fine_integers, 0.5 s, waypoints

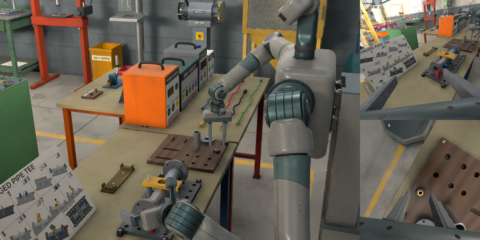R 437 -483 50, -1 0 -100, 93 36 -1, 52. L 428 423 262, 65 -65 -41, -71 -71 0, 128. Base. Camera -8 1430 986, 29 -88 -38, -95 -31 -1
43716,-48325,4987,-17714,-25881,78,5163,42799,42321,26153,21574,-8933,13993,12800,0,0,0

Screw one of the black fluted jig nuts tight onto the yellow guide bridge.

43724,-48186,1701,-17653,-26021,28,5163,42801,42334,26148,21574,-8933,13991,12800,1,-8,4
